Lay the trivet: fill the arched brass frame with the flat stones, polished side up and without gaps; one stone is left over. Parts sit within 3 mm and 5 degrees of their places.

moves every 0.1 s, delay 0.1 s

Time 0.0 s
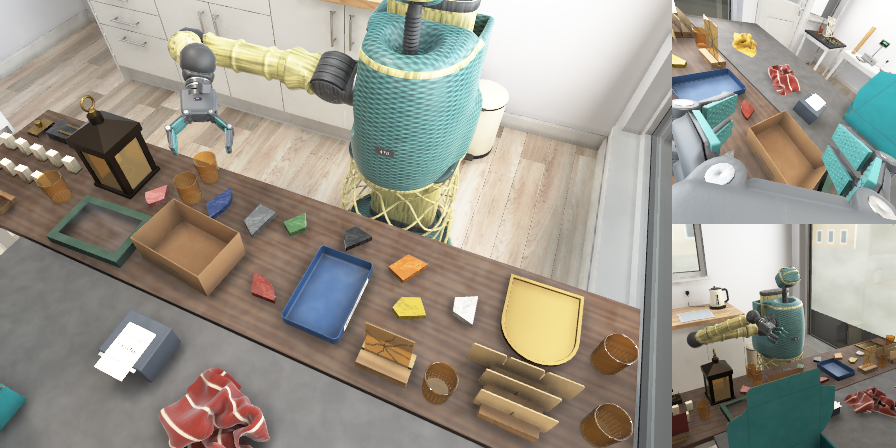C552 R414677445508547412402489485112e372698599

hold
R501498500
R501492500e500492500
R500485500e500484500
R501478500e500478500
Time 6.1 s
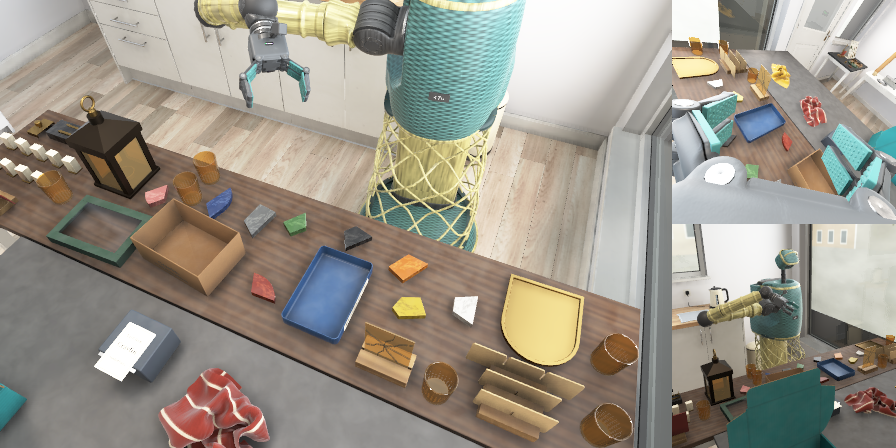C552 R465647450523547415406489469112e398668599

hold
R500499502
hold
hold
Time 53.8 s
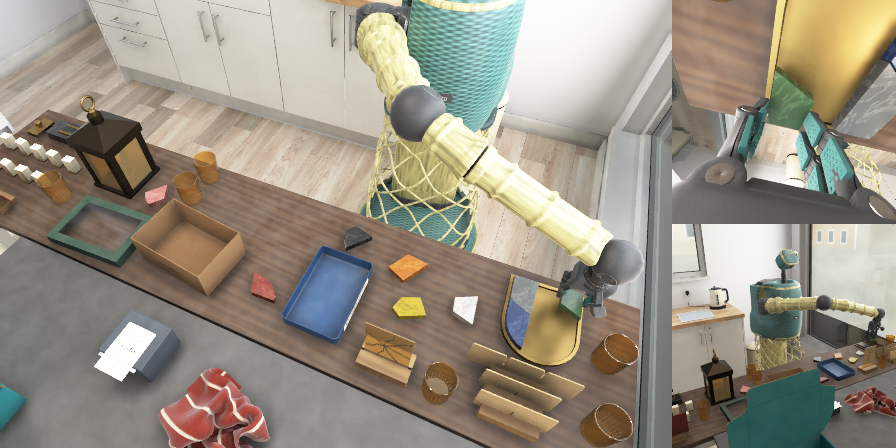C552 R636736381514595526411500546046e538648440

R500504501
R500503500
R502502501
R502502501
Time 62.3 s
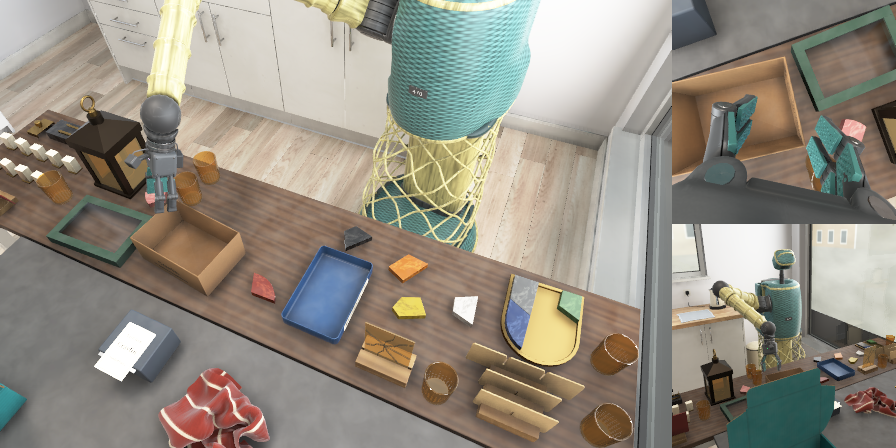C552 R381711439475593474451510586077e412614565

R488495517501501501500
R480502526502502502500
R472510535503502502500
R467517542504502502500
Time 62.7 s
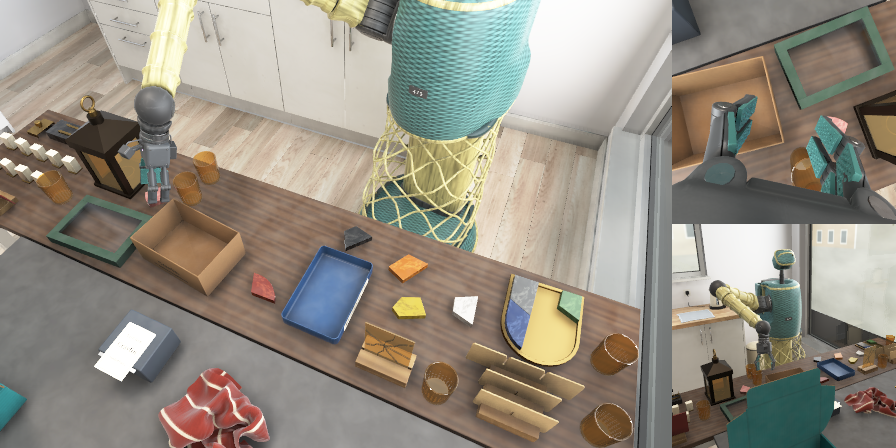C552 R373710448473593477452508587077e411614571

R467526542504502501500
R470532539504502501500
R476533531503502502500
R483531522
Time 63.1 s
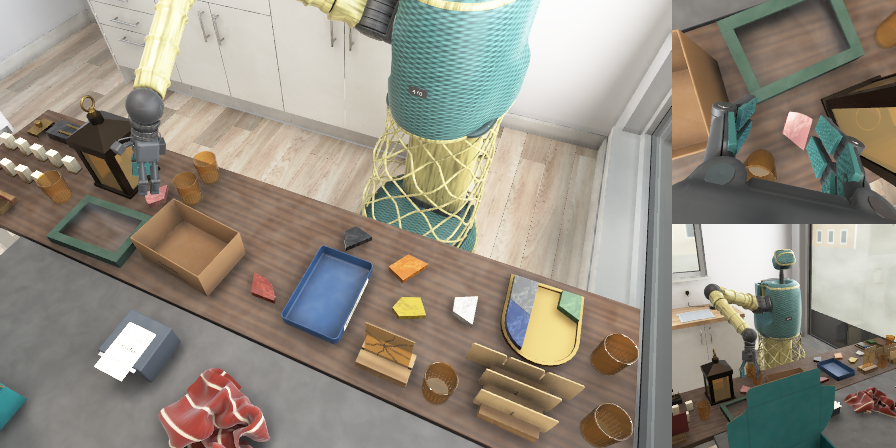C552 R359722466470594483455502589077e407620581

R491525514501501501500
R496518506
R499511501
R501506500
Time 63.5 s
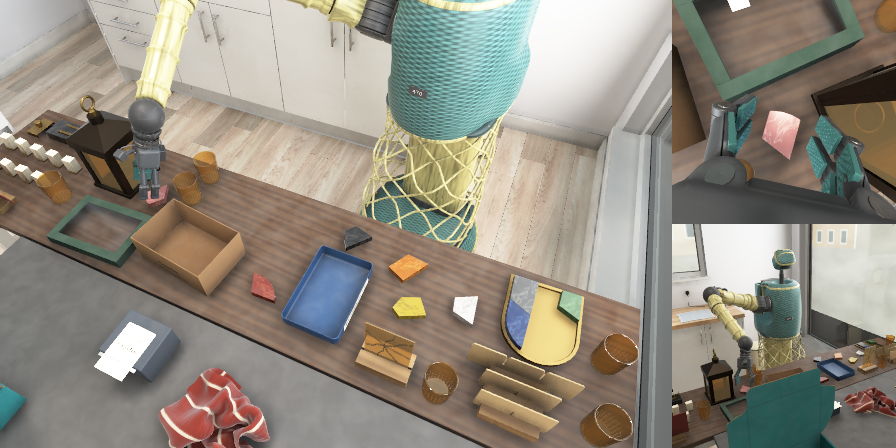C552 R355733471469594484455500590077e405624583

R501503500
R501501499
R501500499
hold
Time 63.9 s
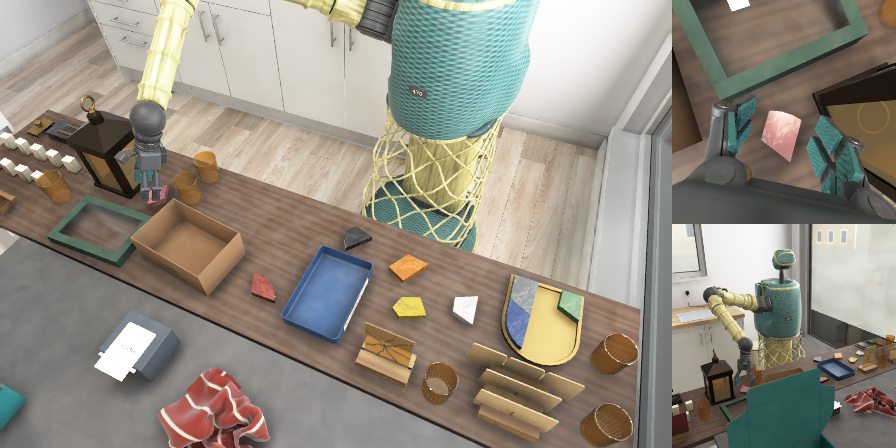C552 R355734471469594484456500590077e405625582

hold
hold
hold
R500499500
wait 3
R500504501500500500487
R499508501
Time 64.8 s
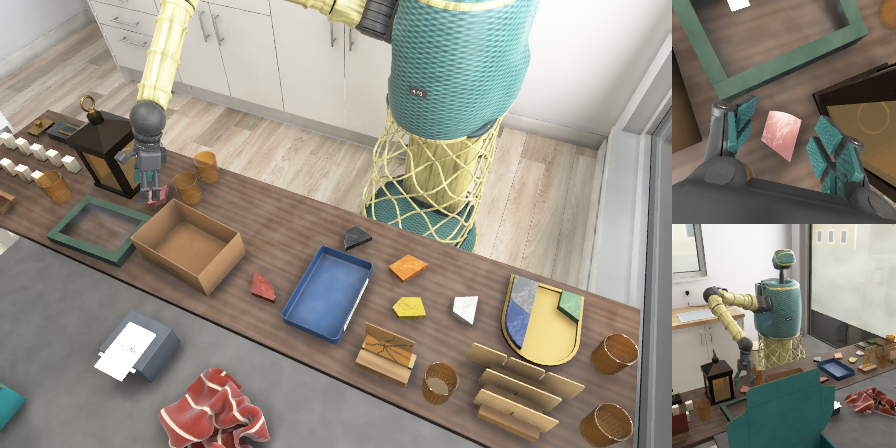C552 R355734471469594484456500590077e405625582

R498510501500500501500
R499509501
R500507501
R501504500
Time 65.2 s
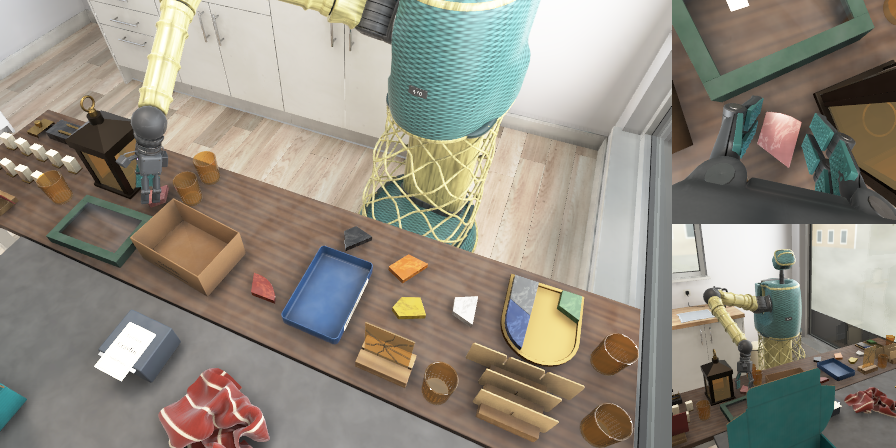C552 R354738471468594484456500590064e405627581

hold
hold
hold
R501500500
R501502499500499500460
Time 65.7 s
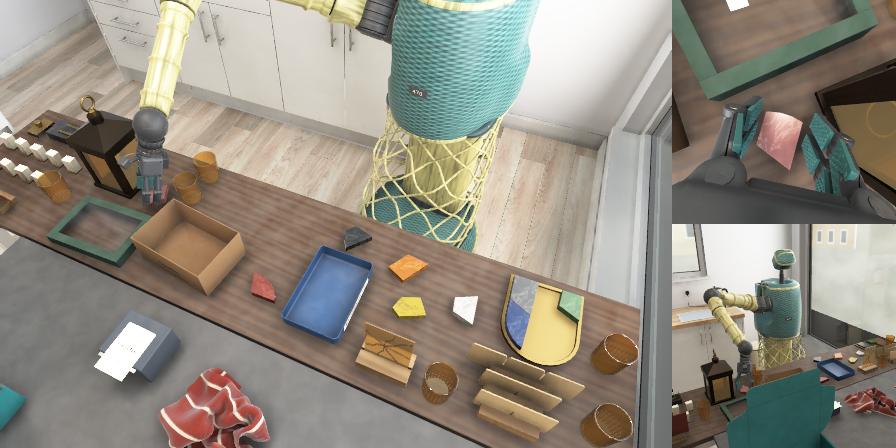C552 R354739471468594484455500590064e404627581

R501501499500499500460
R500500500500500500460
R500500500500500500490
R501499500500500500490
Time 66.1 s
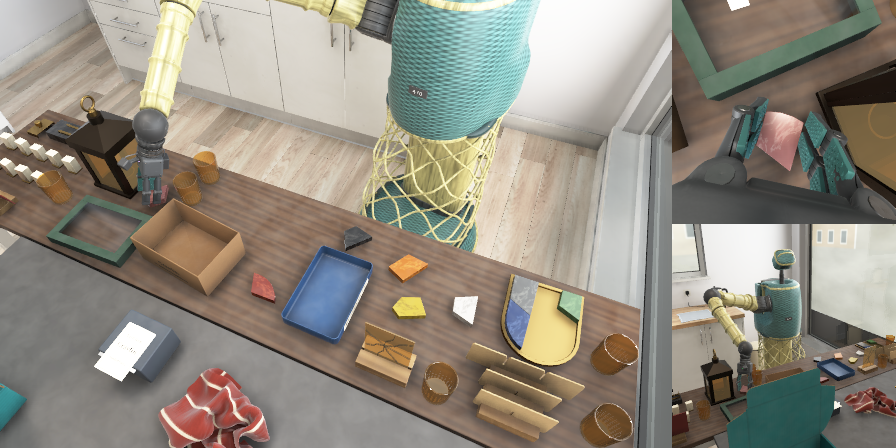C552 R354740471468594484455500589052e404628581

R501499500500500500490
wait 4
R501494500
R501487499
R503476496
R506466492
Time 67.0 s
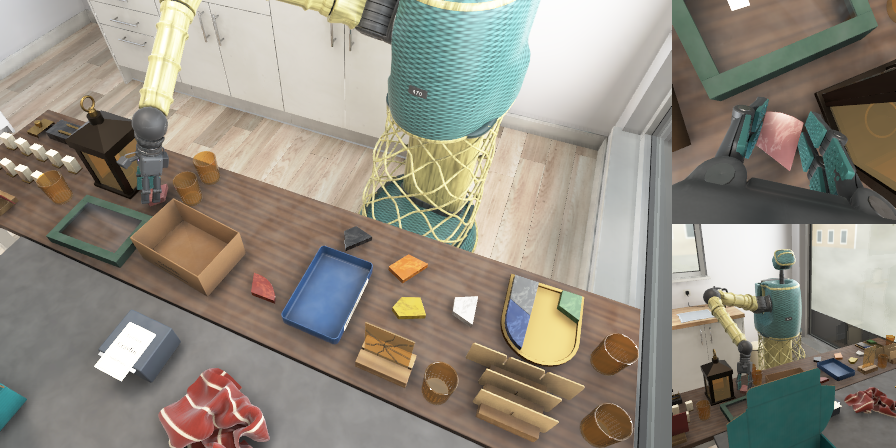C552 R354738471469594484455500589051e405627582

R513462482
R519461473
R522463468501499500500
R521465470
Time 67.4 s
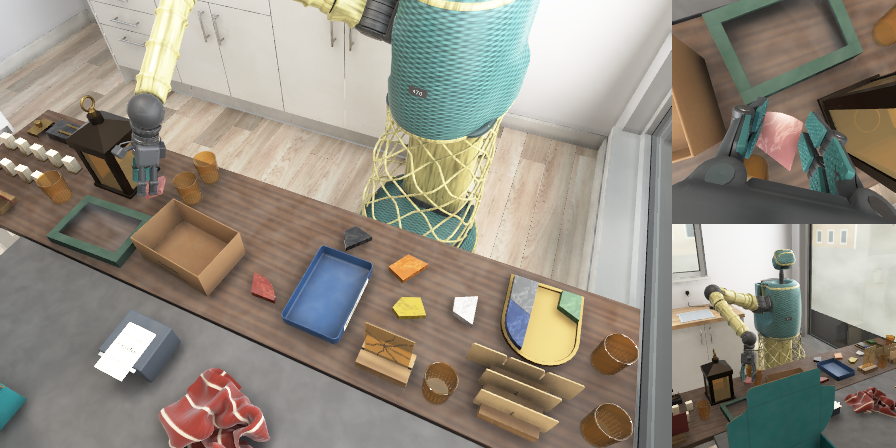C552 R359722464469594484455500589051e407620579

R518471474
R515478479
R511486483
R508491488
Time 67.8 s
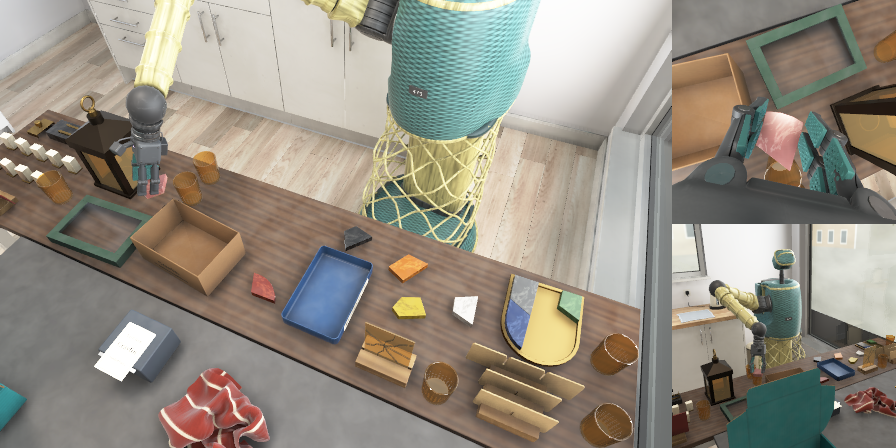C552 R367710452469594484454500589051e411613571

R506495493500499500500
R503497496
R502498498
hold
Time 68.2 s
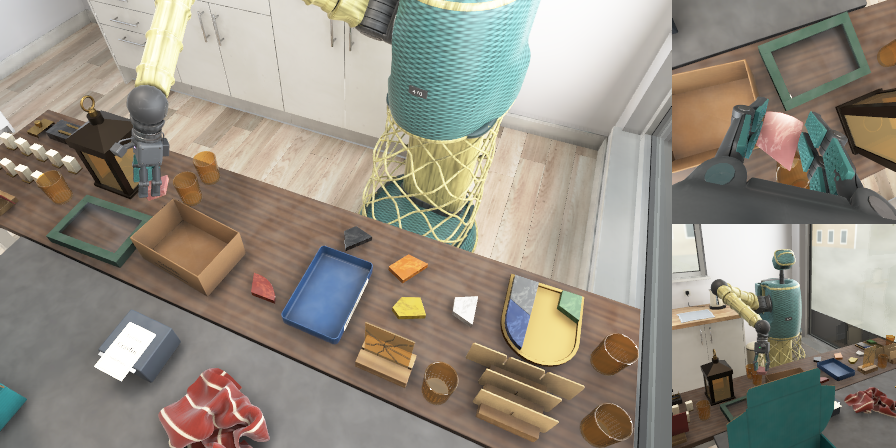C552 R370707449469594484453500588051e412612569

R501498499
hold
hold
hold
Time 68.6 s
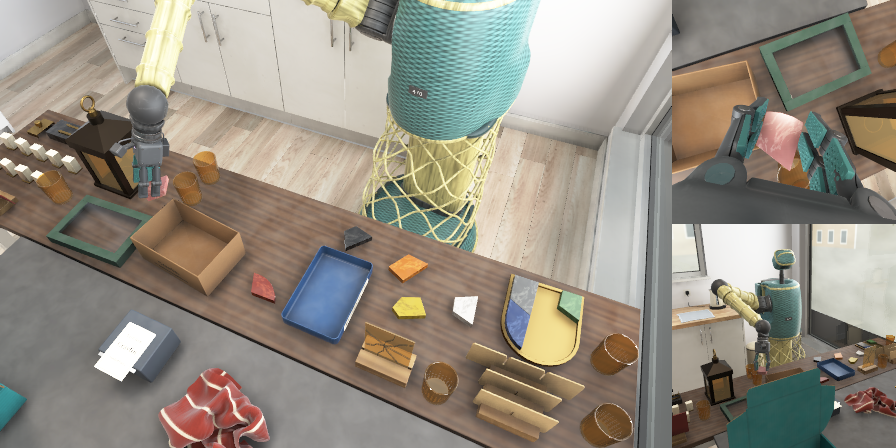C552 R370707448469594484453500588051e412612568

B500500503
B500500513
B500500527
R502500497 B500500541
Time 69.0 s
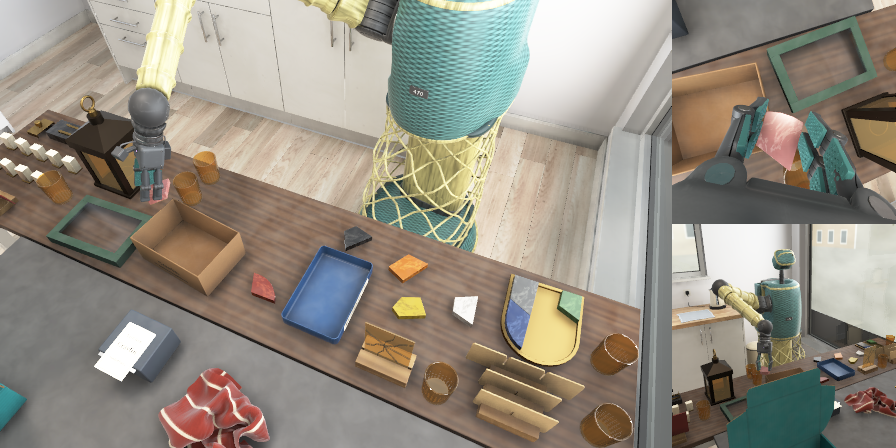C552 R373707443470594483451500587051e412612566

R503499497 B500500553
R503499498500500501500 B500500562
B500500568
B500500571
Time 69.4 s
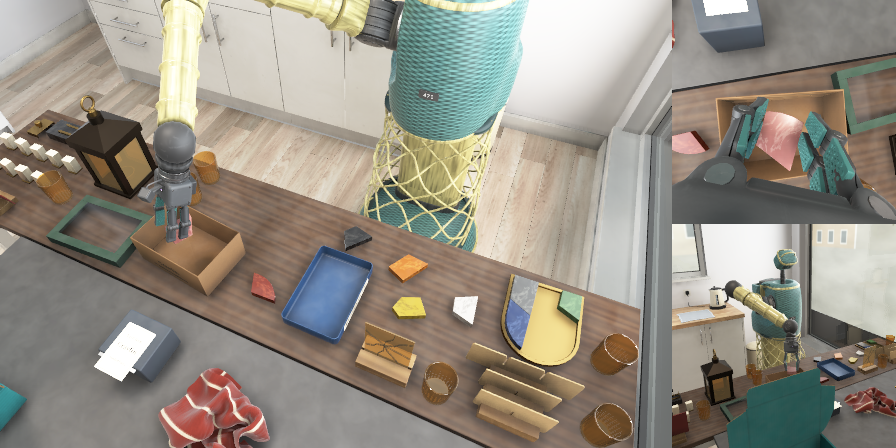C552 R399707408472594478437500577051e416612539

B500500572
R501498500 B500500568
B500500561
B500500552
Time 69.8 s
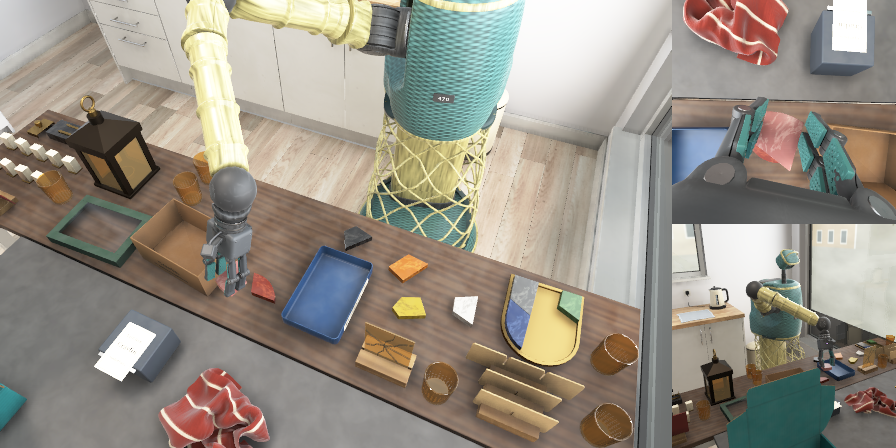C552 R437707373477594473422499562051e427612503

R500499501 B500500541
R499499502 B500500527
B500500513
R498498502
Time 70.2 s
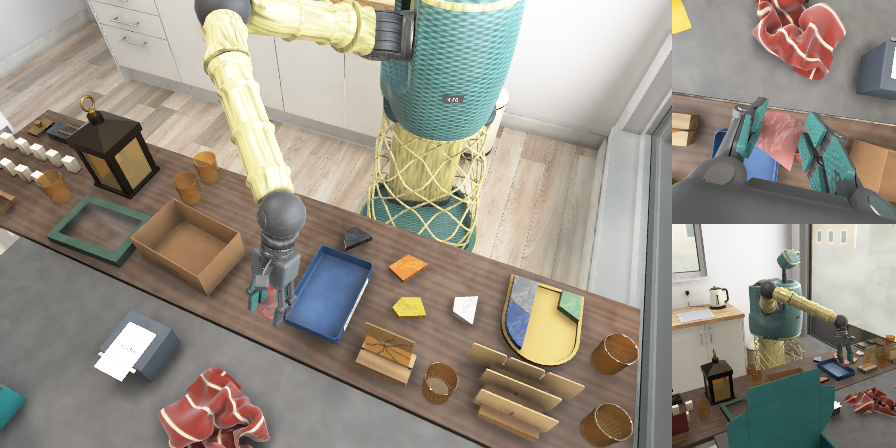C552 R460707358480593470416499554051e436612484

hold
hold
hold
R503493500
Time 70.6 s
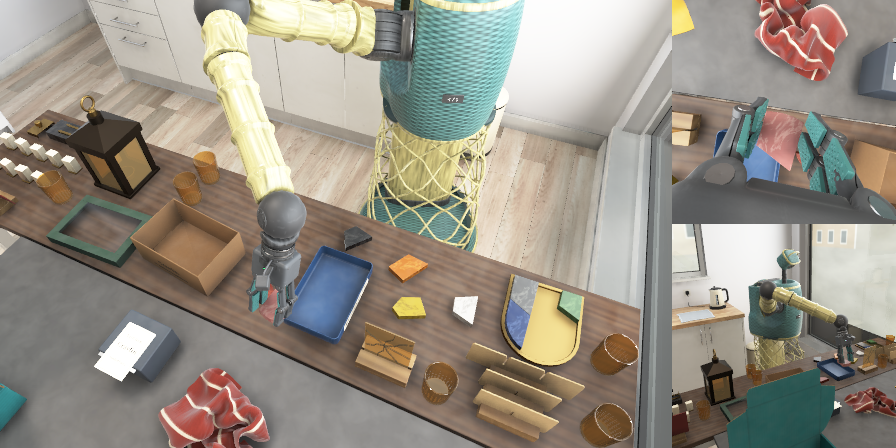C552 R460707358481593470415500553051e436612484

R508487500
R520481499
R532478498500499500500
R545476497
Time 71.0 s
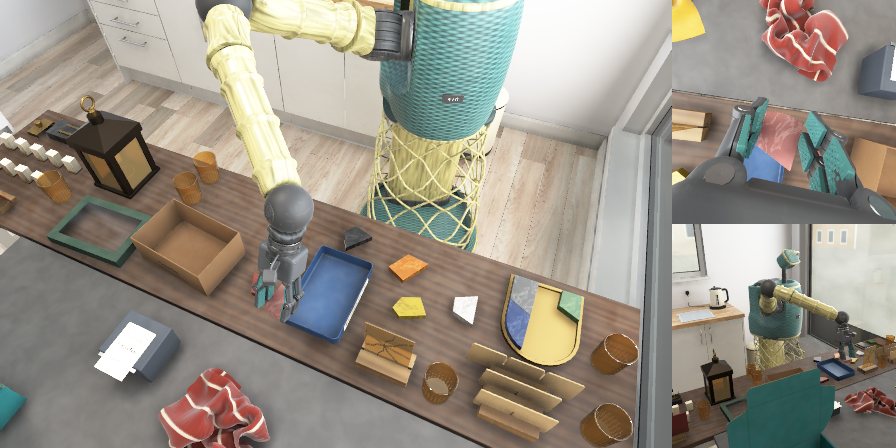C552 R465701358481593470415500553051e438609484

R553477496500499500500
R556477496
R556478496500499500500
R557482496500499500500
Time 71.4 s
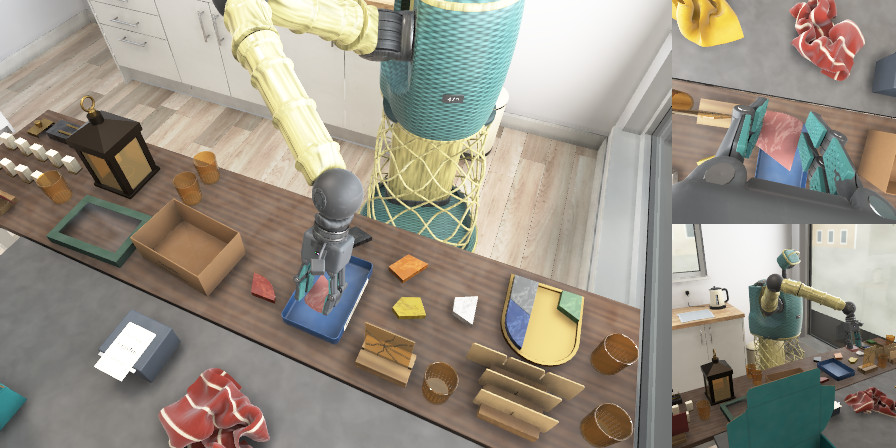C552 R488692357481593469415500552051e448602479

R558487496500499500500
R559496495500498500500
R560504495
R558512495500499500500
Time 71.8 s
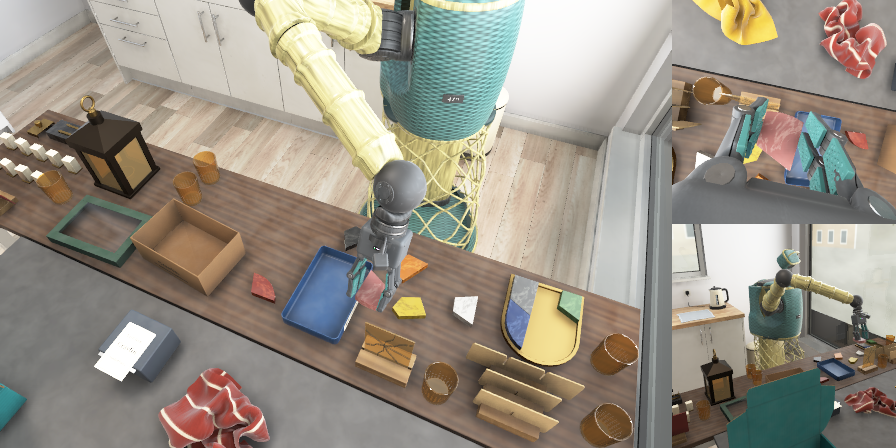C552 R514688355482593469414500550051e462596472

R557516495
R556518496500499499500
R556519496500498499500
R556519496
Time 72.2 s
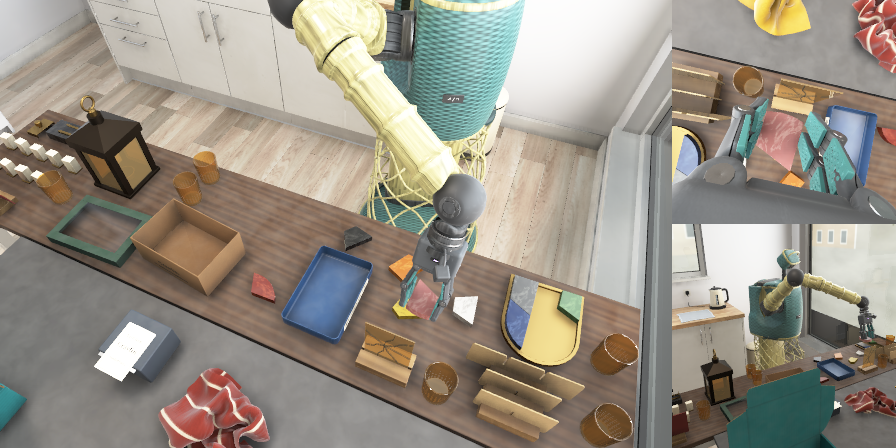C552 R540695354482593469413500549051e479597461

R556519496499499500500
R556520496499499500500
R556520496500498500500
R555521496
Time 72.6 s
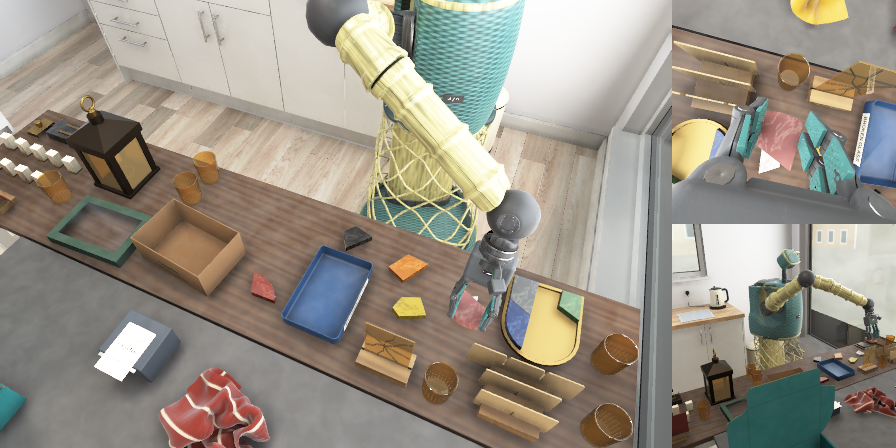C552 R565704352483593469412500548051e497600452

R554523496
R554524496499499500500
R552525497
R547524497499499499500
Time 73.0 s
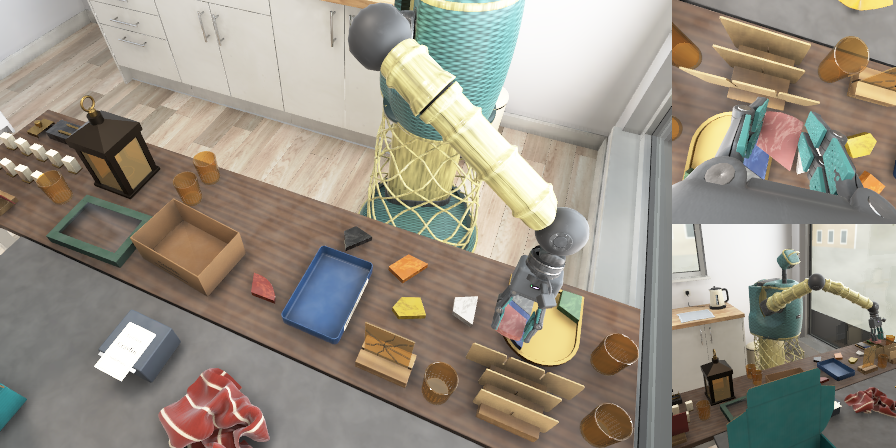C552 R589715351483593468411499546051e516608444

R540522497
R530521498500499500500
R520520498
R511516499
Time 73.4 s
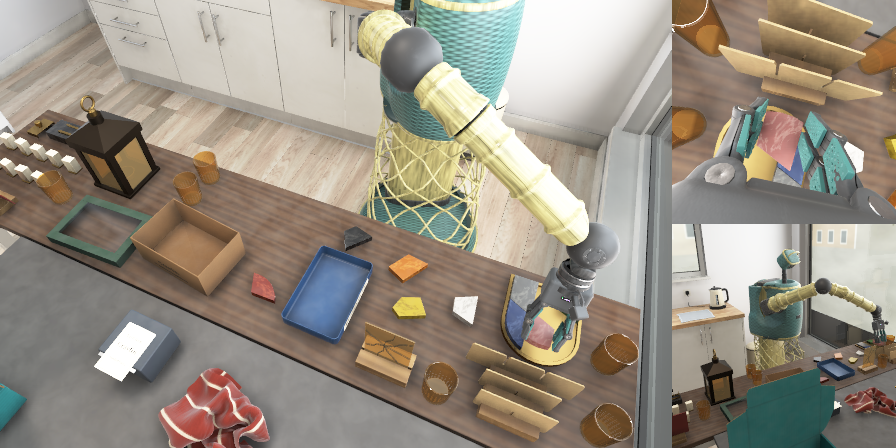C552 R605725350483593468411499545051e531617439

R504511500
R500507500
R500505500
R500503501
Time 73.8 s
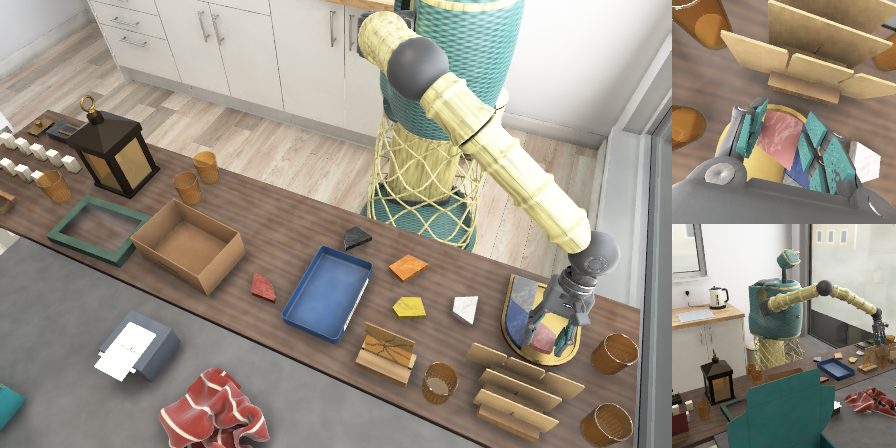C552 R607730350483593468411500545051e535621437

R500502501
hold
R499500500
hold
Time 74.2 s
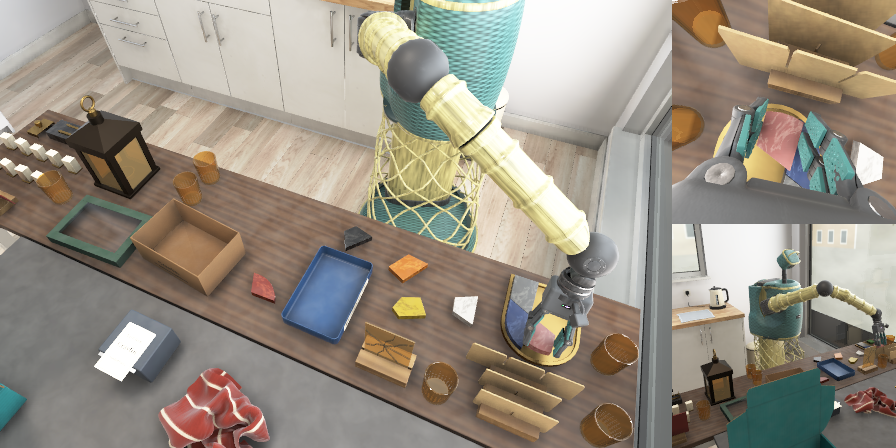C552 R607732350483593468411500545051e535622437

hold
hold
R500500500500499499500
R499501498
R499502498
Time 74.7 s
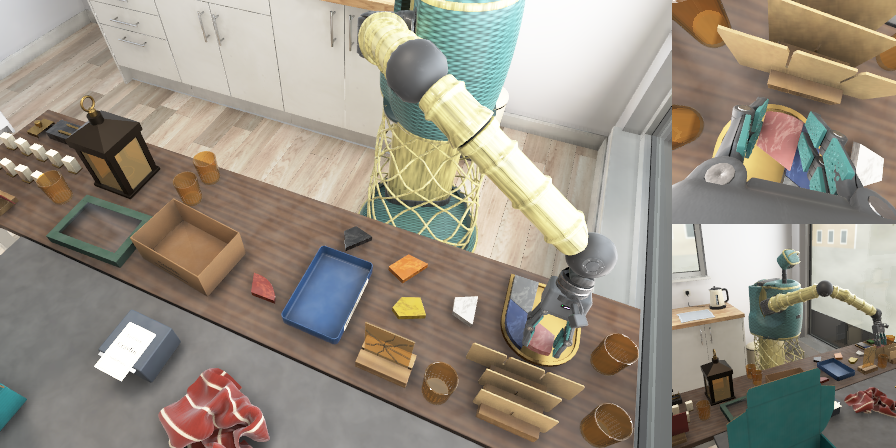C552 R607732350484593468410500544051e534622437

R501503499
R501503500499499500500
R500504500
R500504501500500500500
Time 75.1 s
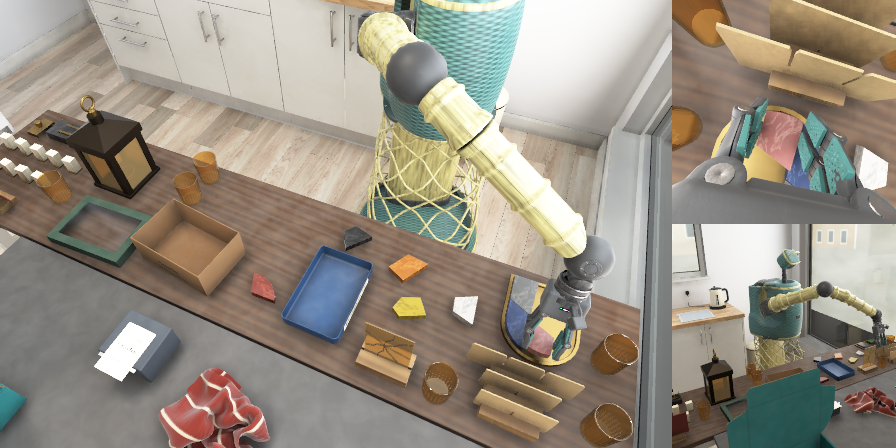C552 R607734349485593467410501543051e534623437

R500504501
R500504500
R500504500
R500503500
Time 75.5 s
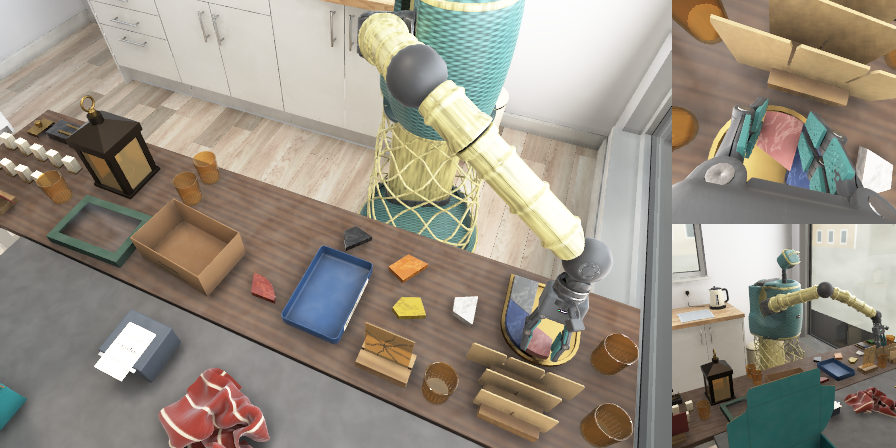C552 R607736349485593467410501544051e534624436

R499502500
R498501499
hold
R500500500
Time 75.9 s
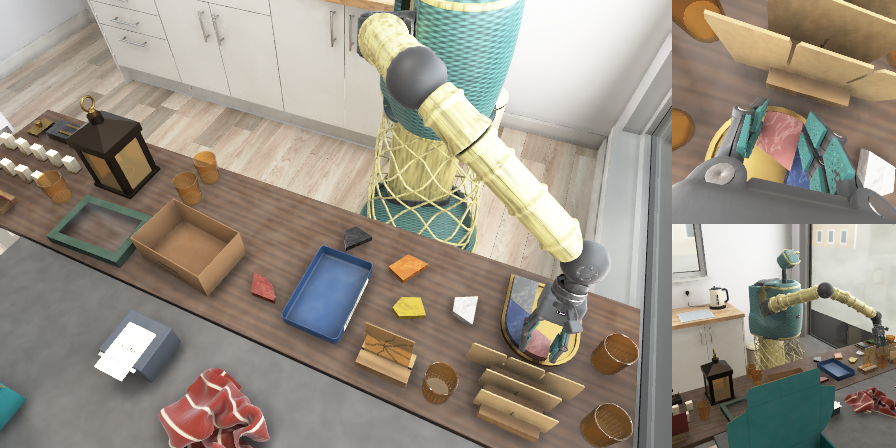C552 R606737349485593467410501544051e534625436

R501501501
hold
hold
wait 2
R500501500500500500510
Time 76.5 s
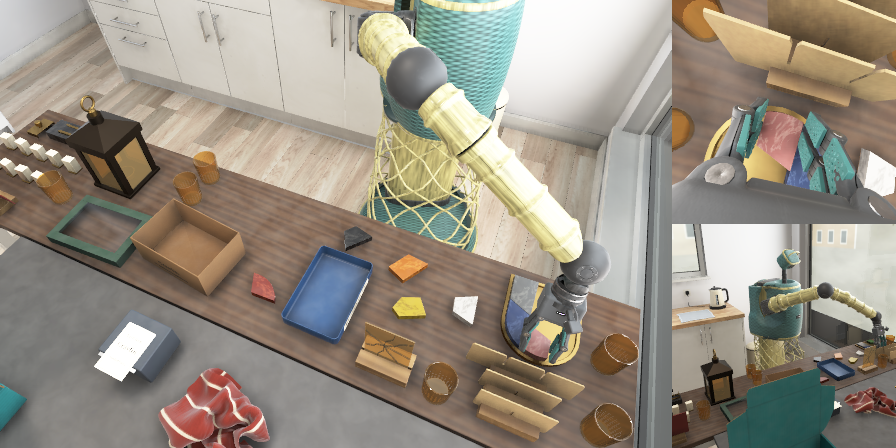C552 R606737349484593467410500544051e534625436

R500501500500500500509
hold
hold
hold
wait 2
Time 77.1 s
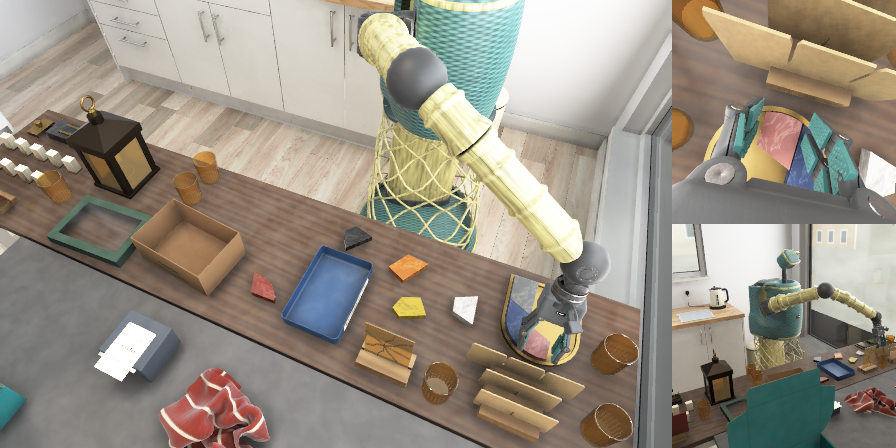C552 R606737349484593467410500544061e534625436

hold
R499493500
R498486501500500500516e498489504
R493479502500499500500e491484506
R485476505501497499500e481483506
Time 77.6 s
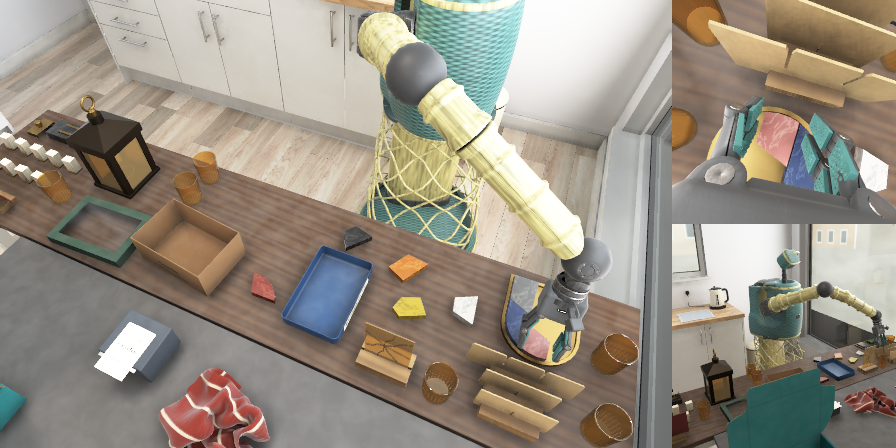C552 R606733349485593467410500543068e534623437

R470480509503495499500
R457487512503492498500
R448490514502490497500
R443491516501489496500
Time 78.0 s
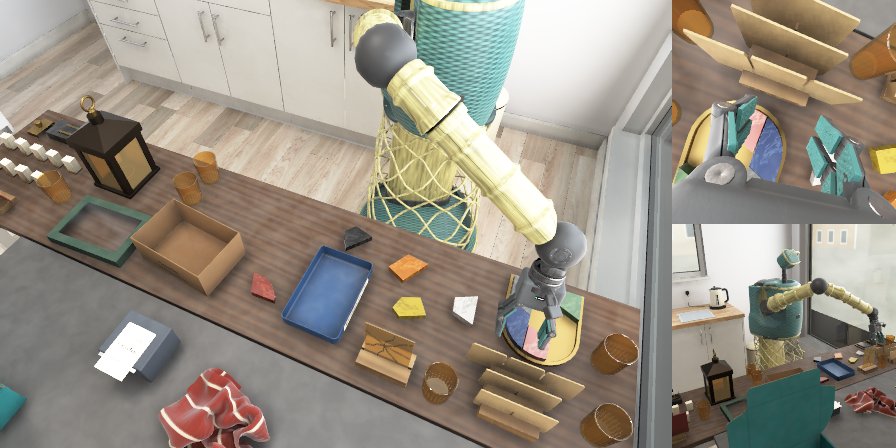C552 R591726353490594468406501534077e519615440

R441491516500488496500
R441493517499488497500
R441494516498489499500
R440495516499490501500
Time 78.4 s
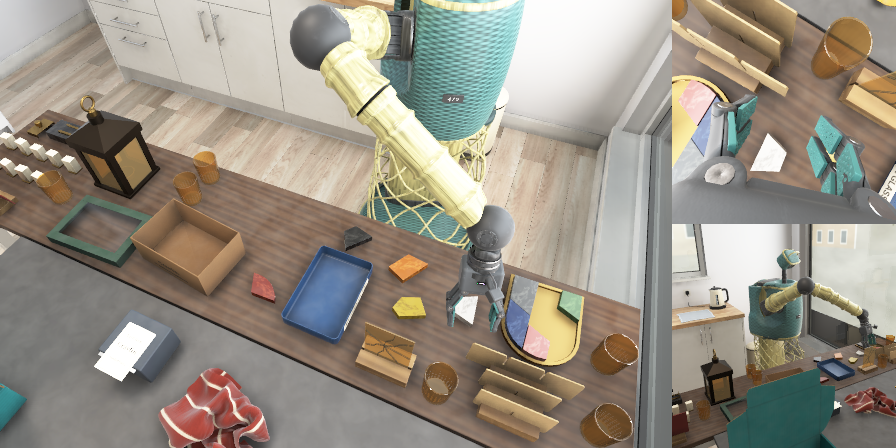C552 R564722359500594466402506517077e489610448

R440496517499490502500
R440497516499490503500
R440499516500490505500
R440499516501490507500
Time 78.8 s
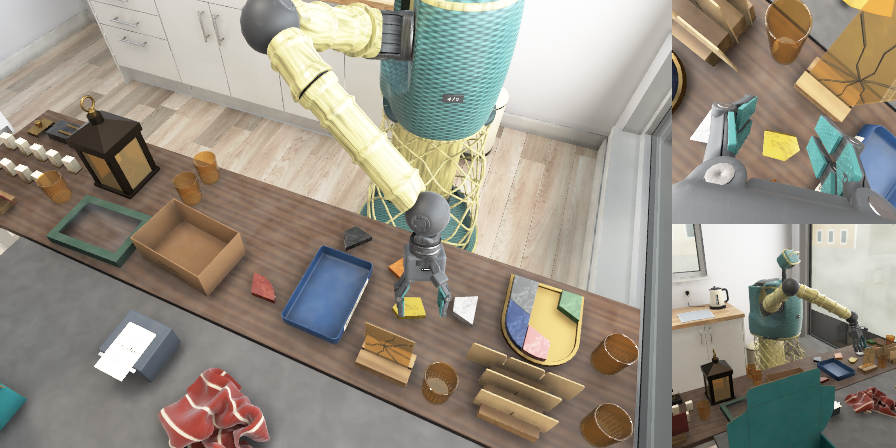C552 R537721366502593464400503501077e464609461

R441501516501490507500
R441501516501490506500
R440503517502491505500
R441503515502490503500
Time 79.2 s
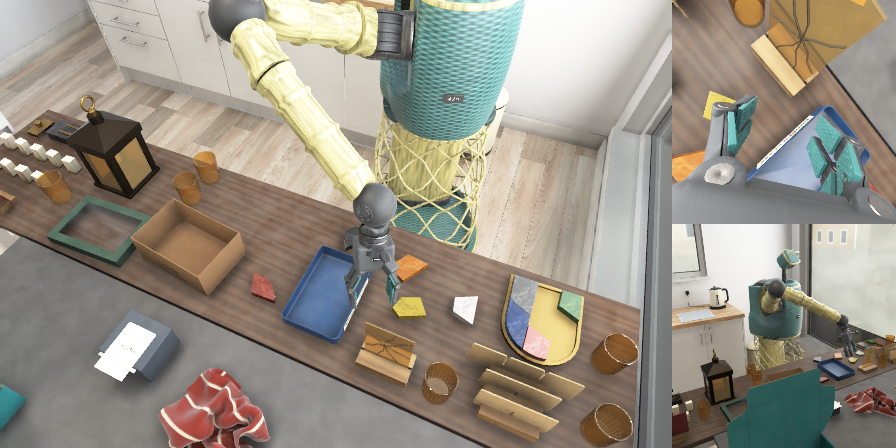C552 R510721373499594465401494485077e446611474

R442505516503489501500
R442505516504489500500
R441506516504489498500
R442507516503489497500
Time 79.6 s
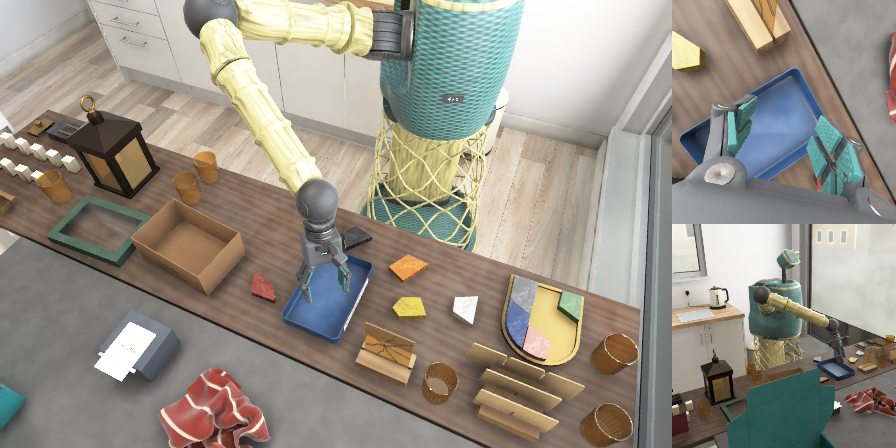C552 R483723379504595470405494469077e428619490

R442509516501489496500
R444509515500489496500
R451509514499490497500
R460510511498492498500
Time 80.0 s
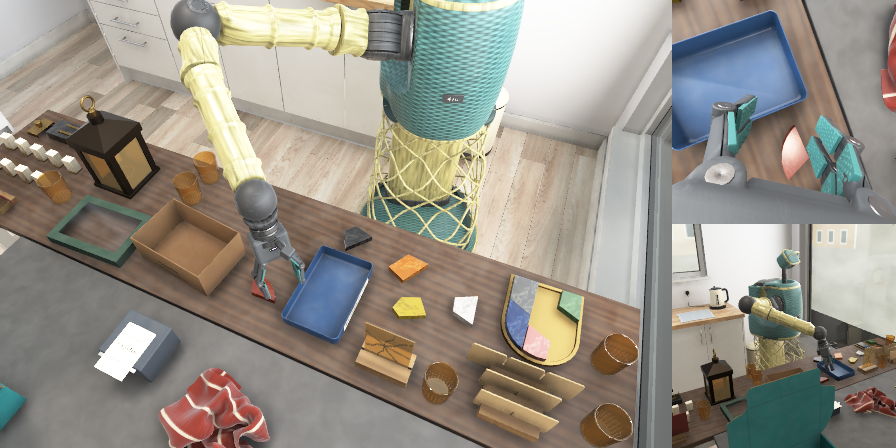C552 R458727386515595473412500453077e412632507

R475511507498495499500
R486512504498498500500
R494510501
R498507501
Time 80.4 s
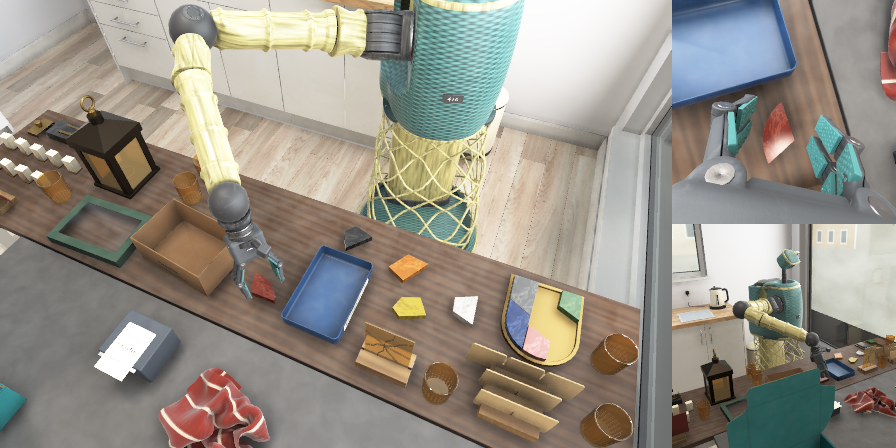C552 R447733388519594471415501447077e407640516

R500503500
R500502500
R501500500
R502500500500499500500
